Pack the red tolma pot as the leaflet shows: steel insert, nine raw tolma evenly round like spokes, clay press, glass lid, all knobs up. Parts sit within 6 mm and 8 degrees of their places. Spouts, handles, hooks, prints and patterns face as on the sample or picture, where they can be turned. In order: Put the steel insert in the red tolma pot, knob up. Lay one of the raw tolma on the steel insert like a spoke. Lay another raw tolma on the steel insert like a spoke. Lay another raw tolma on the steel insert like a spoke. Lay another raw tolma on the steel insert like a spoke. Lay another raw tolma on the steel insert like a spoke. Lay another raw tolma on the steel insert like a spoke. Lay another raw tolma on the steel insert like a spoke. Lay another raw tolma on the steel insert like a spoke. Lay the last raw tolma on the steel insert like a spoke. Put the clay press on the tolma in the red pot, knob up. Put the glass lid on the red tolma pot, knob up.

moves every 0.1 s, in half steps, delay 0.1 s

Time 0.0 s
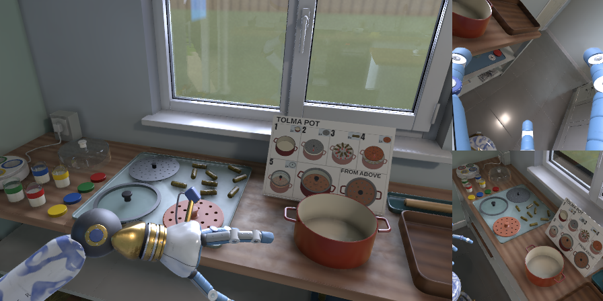C527 R508606358593535513519487403142t500418647i571541647m429541647e395622303

hold
R500498500
R500492500e500492500
R500482500e500482500
R500472500e500472500
R500466500e500464500
R501458501e500458500
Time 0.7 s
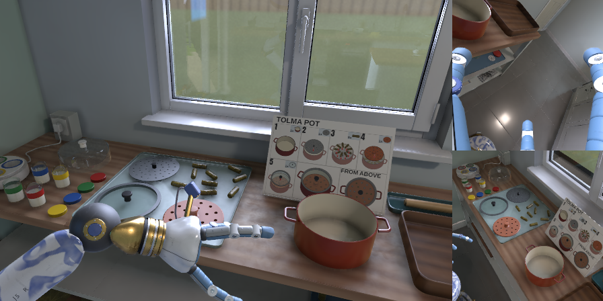C527 R508602358593535513519487403142t500418647i571541647m429541647e395616303

R501452501e501454501
R500446500e501452501
R500448500e501452501
R500452500e500454500
R500456500e500456500
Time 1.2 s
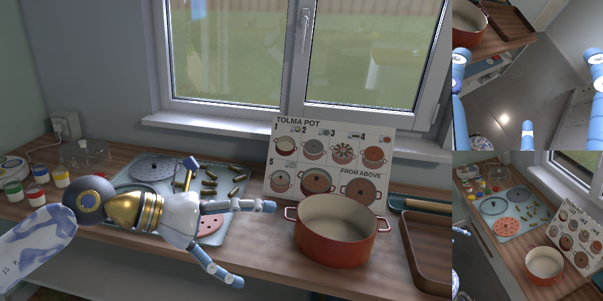C527 R508588358593535513519487403142t500418647i571541647m429541647e395604304

R501456499e500458500
R500460500e500460500
R500458500e500458500
R500460500e500458500
R500458500e500458500
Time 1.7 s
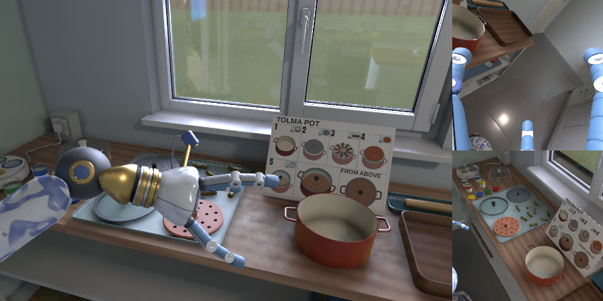C527 R508577358593535513519487403142t500418647i571541647m429541647e395592304

R500458500e500458500
R500456500e500456500
R503458500e500456500
R501456501e500456500
R500458500e500458500
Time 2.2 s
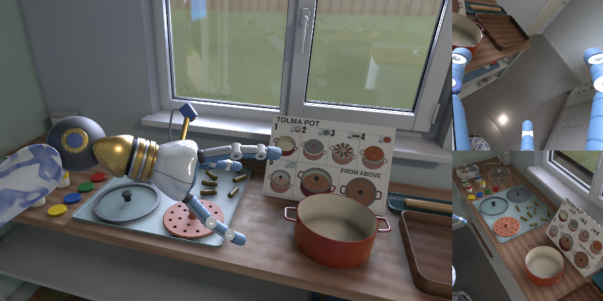C527 R508566358593535513519487403142t500418647i571541647m429541647e395581303

R500456500e500458500
R500456500e500458500
R500456500e500458500
R500460500e500460500
R500462500e500462500
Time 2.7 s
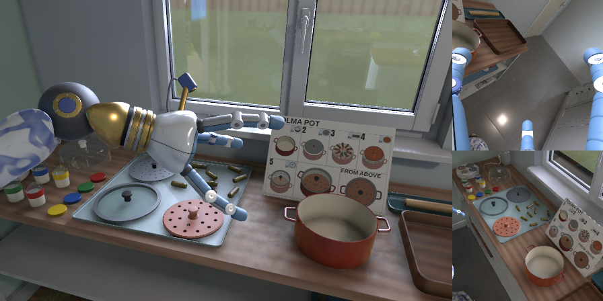C527 R508554358593535513519487403142t500418647i571541647m429541647e395570303

R500462500e500462500
R500460500e500460500
R500460500e500460500
R501460501e500460500
R500462500e500462500
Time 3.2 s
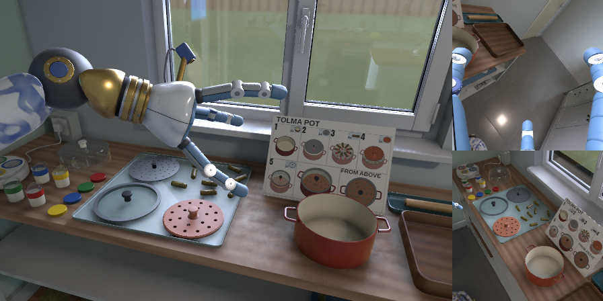C527 R508544358593535513519487403142t500418647i571541647m429541647e395559303

R501462499e500462500
R501466499e497464500
R501474501e496466499
R499484501e496478499
R500492500
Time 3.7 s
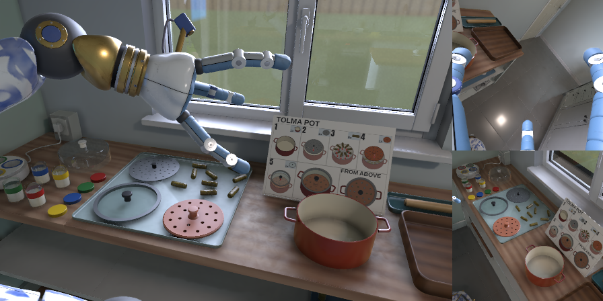C527 R508535358593535513519487403142t500418647i571541647m429541647e394551303

hold
hold
hold
R500498500
Re495506512
Re487516529
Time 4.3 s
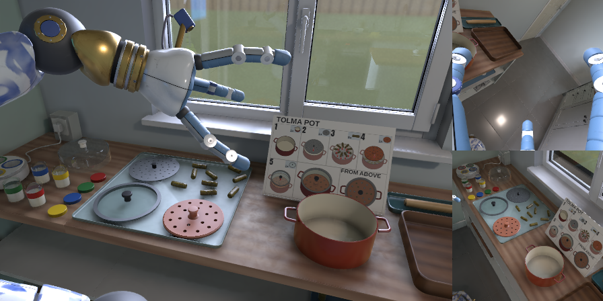C527 R508535358593535513519487403142t500418647i571541647m429541647e394551304

Re486518533
hold
hold
hold
B502501499
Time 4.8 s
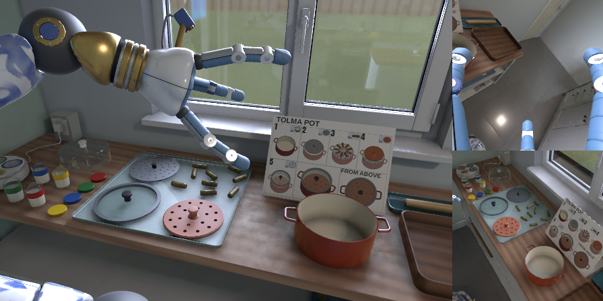C527 R508535358593535513519487403142t500418647i571541647m429541647e392553308

B506503498
B513506495
B520509493
B526512490
B532515488
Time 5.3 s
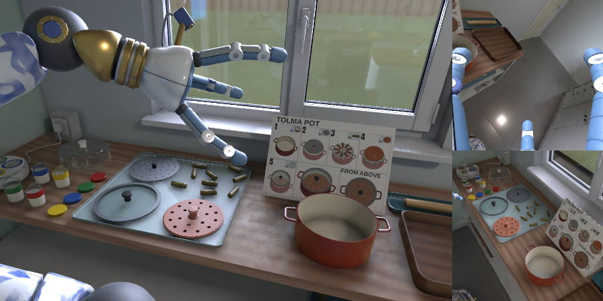C527 R507535364593535512517487402142t500418647i571541647m429541647e390553318

B538517486
B542519485
B546520483
B548521482
B550522482
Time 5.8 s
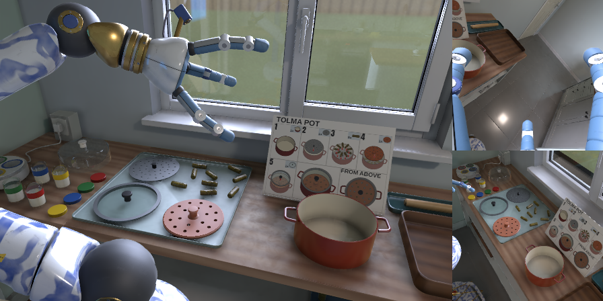C527 R503535384593535507512487402142t500418647i571541647m429541647e384553346

B551523482
B550523482
B549522482
B547521483
B543519484
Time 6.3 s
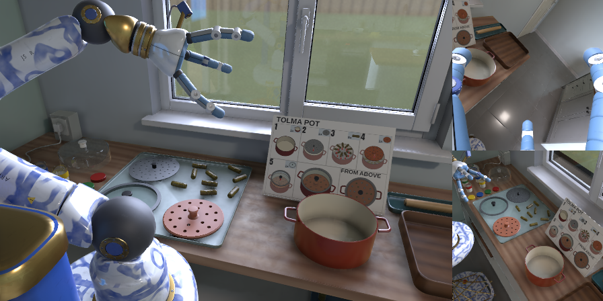C527 R501535409594535500505487401142t500418647i571541647m429541647e379553379

B539517485
B534515487
B529513490
B522511492
B516507494
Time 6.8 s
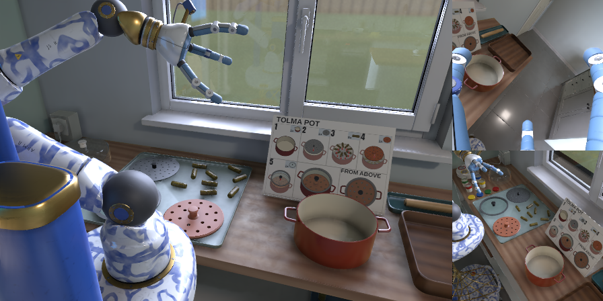C527 R500535427594535496501487401142t500418647i571541647m429541647e378553401

B509504496
hold
hold
hold
hold
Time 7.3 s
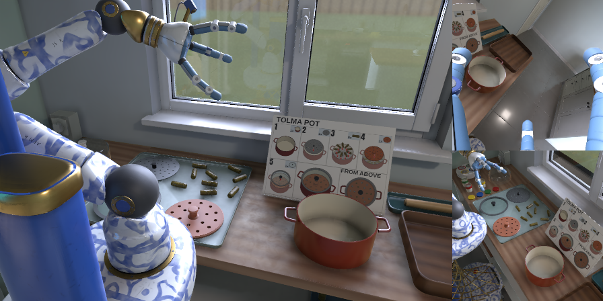C527 R500535429594535495500487401142t500418647i571541647m429541647e377553404

hold
hold
hold
Re496516531
Re495532565
Re499540582
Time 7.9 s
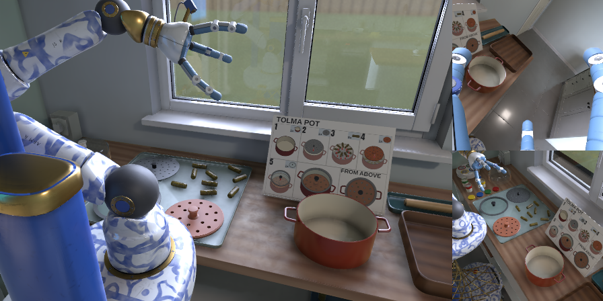C527 R500535429594535495500487401142t500418647i571541647m429541647e377556410

Re506540583
Re512542586
R502502504499496501500t500506500i495497500m505497500e512528559
R501508511499490504500t500512500i490494500m510494500e501508514
R495518520499480507500t500511500i490494500m510494500
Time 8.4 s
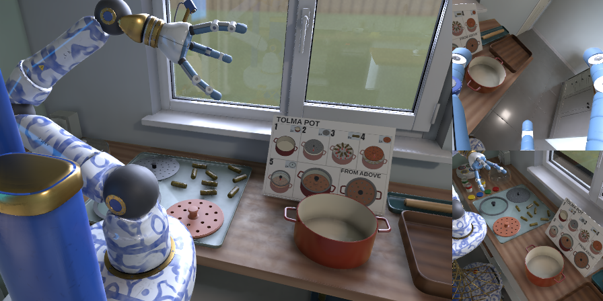C527 R500536430593536497501487401141t500421647i568539647m432539647e379564426

R490526529496472510500t500509499i491495499m509495499
R489532536495466514500t500506500i491495500m509495500
R490536542495464514500t500505500i490495500m510495500
R490538542495464514500t500506500i490494500m510494500
R488536543497464516500t500507500i490494500m510494500
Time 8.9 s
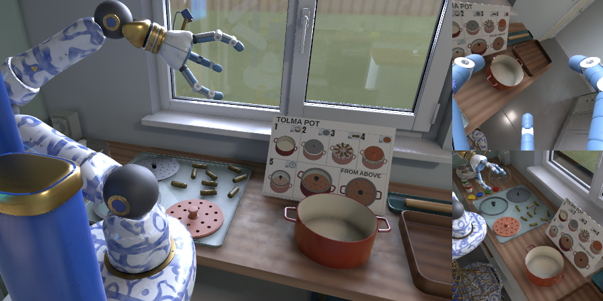C527 R498544440587546520530485406108t500435647i552530647m448530647e376557409

R488536543495464517500t500508500i490494500m510494500
R488536543494464516500t500508500i490494500m510494500e520456448
R487538545494464516500t500508500i490494500m510494500e521462473
R487540547494464516500t500508500i490494500m510494500e523462486
R486540549492464517500t500509500i489494500m511494500e528460493
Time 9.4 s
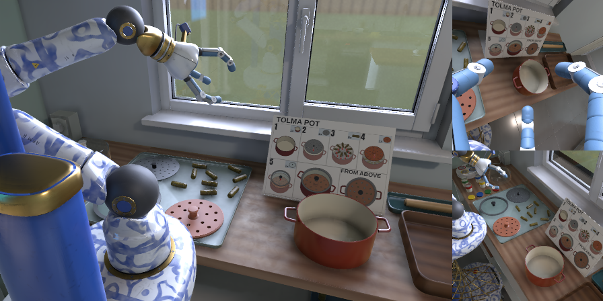C527 R494554452569559543560487421078t500447647i538522647m462522647e381546399

R486540549494466519500t500510500i489494500m511494500e534456495
R484542550494466519500t500512500i489494500m511494500e537456498
R482546553492464517500t500512500i495497500m505497500e542450492
R480548555492464517500t500512500i496497500m504497500e549446490
R479552556492466517500t500512500e554446500
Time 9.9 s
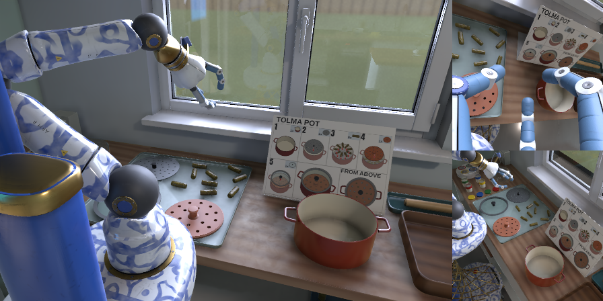C527 R489567467542571556583493445047t500463647i525514647m475514647e391534398

R476556559490466518500t500508497i487493495m512493495e555452514
R474558562488466516500t500502500i499500500m501500500e565450518
R471562568488466516500t500503499i497498499m504498499e576446517
R470566570487468518500t500501501i505503502m495503502
R466568574484468515500
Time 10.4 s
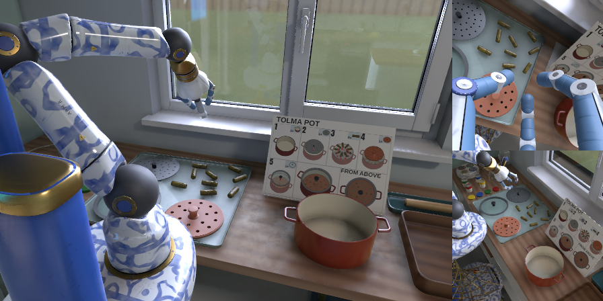C527 R481583484513582556596503473032t500473646i520511646m481511646e410521402

R463570577482470514500t500500501
R460568577484472512500e598474556
R459564579485472511500e553502588
R456566579483474507500e513528608
R453570579482476505500e493546615
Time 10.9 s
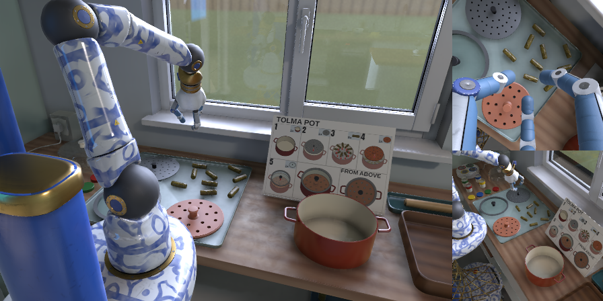C527 R470601504490590542599512498036t500474647i522513647m477513647e428517421

R452572575482478502500
R450574574483480501500
R446574572483480498500
R444574571483482495500
R443574570483484492500
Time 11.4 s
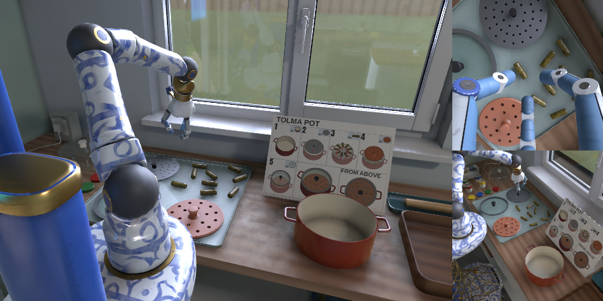C527 R456619523484596524598513516036t500474647i522513647m477513647e422535447

R440574567481486491500
R438574566484486488500
R437574564485486487500
R437574559486486485500
R438572554489488485500
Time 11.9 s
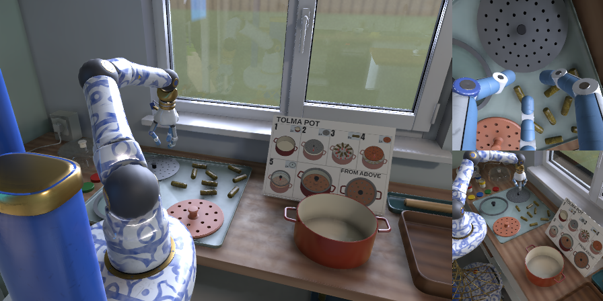C527 R440638540491599506596507528036t500474647i522513647m477513647e418560463

R448560542492490488500
R465542527495494490500
R484524515
R495510506
R500504500500500500500
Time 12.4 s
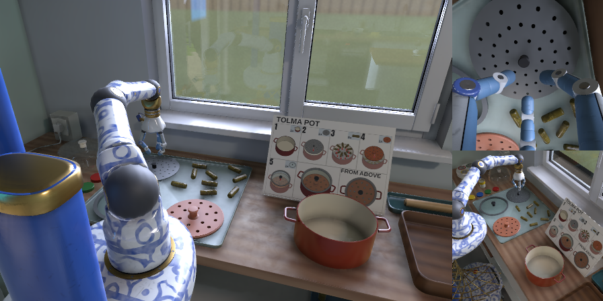C527 R430649548500600500594500534036t500474647i522513647m477513647e419574469

hold
hold
R500506500
R496518499
R491534498
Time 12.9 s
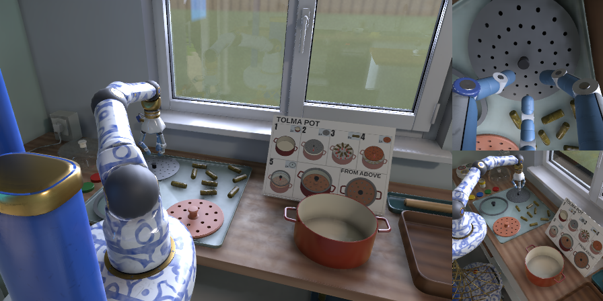C527 R430650548500600500594500534036t500474647i522513647m477513647e419575469

R489546498
R491550498
R496544499
R500534500
R500526500
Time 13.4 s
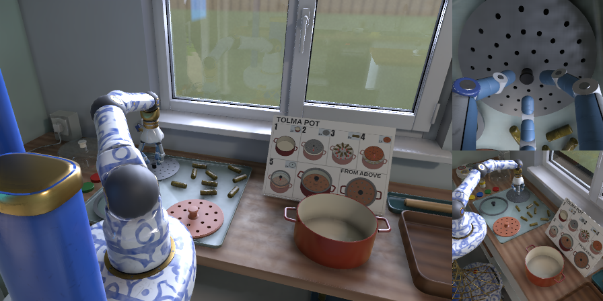C527 R428662548500600500594500534036t500474647i522513647m477513647e418581470

R500516500
hold
hold
R501500499t500504500i497498500m503498500
Rt500509500i492495500m508496500
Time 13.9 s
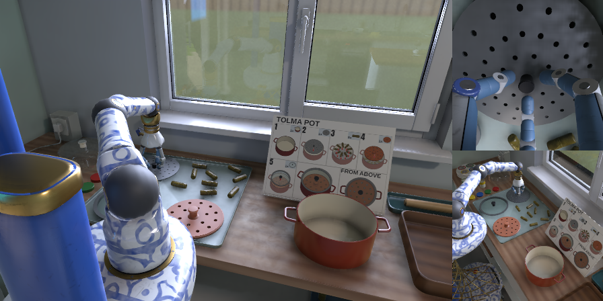C527 R428665548500600500594500534035t500474647i522513647m478513647e418582470

Rt500512500i490494500m510494500
Rt500503499i497498499m503498499
Rt500507497i492495496m508495496
Rt500509495i488493493m512493493
Rt500508497i491495496m509495496
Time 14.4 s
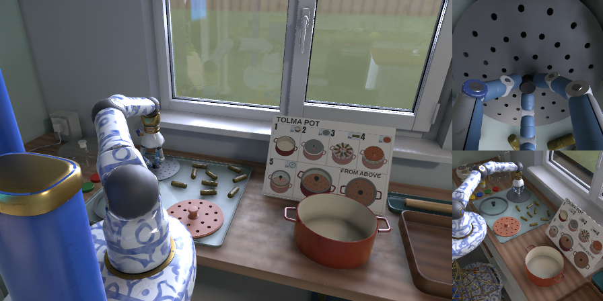C527 R428665548500600500594500534014t500484645i513508645m488507644e417582470

Rt500505498i493496497m505497498
Rt500506498i492495497m506497498
R500498500t500508497i490493495m508496496
hold
R500496500
R500488500
R501472499
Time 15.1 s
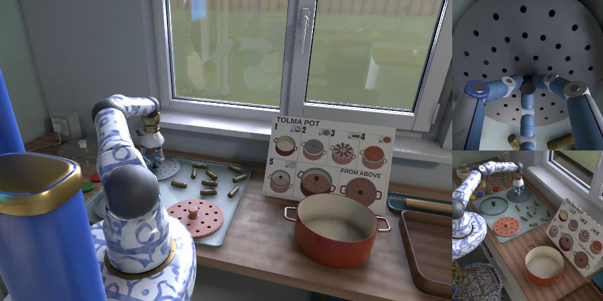C527 R428664548500600500594500534013t500485646i513508646m488507645e417581470

R504448493e497460489
R509428481t500508496m509495495e490440481
R520424456500502500500t500509495i488492493m511494494
R530434433t500511495i487491492m512494493
R538444419499504499500m513493493
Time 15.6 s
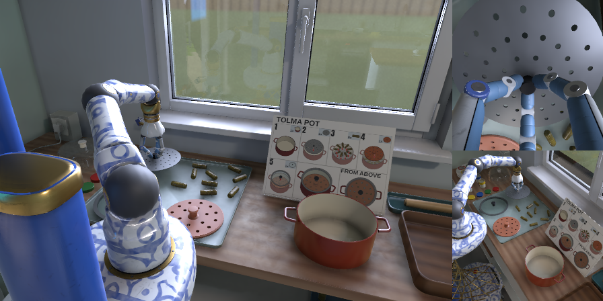C527 R432648540499600501594500533013t500485646i513508646m488507645e413565463

R542448414499504499500t500511495i486490491
R541452413499504499500
R541452413499506499500
R543452413
R548454414499504499500
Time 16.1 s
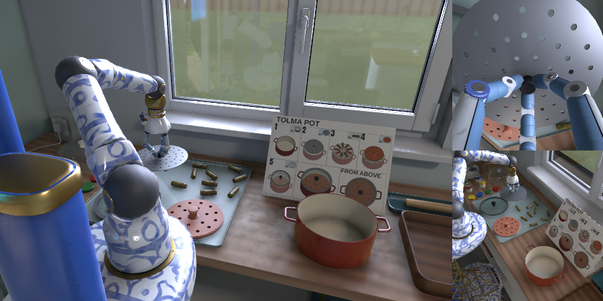C527 R443636517499600501596500529013t500485646i513508646m489507645e408545448

R549454415499504499500e511438446
R549454415497506497500e517440445
R551456417
R552456418499504499500
R555456418499504499500
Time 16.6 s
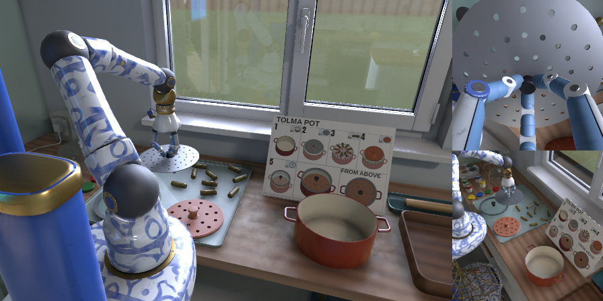C527 R455624494500600501597500525013t500485646i513507646m489507645e413529432

R558458418499506499500
R559458419
R558458420499504499500
R559458419499506499500
R561460420
